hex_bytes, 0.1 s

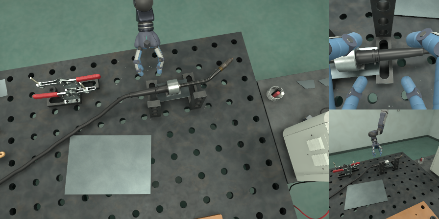R -59 927 423, 7 64 -76, -75 54 38, 82, tips 0 -49 147, 49 0 147, 0 49 147, -49 0 147. Base. Camera 1108, 0 96 26, 100 0 0

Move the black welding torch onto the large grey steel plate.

7C583B84680080080073E800800800800800800800800800800800800800800800
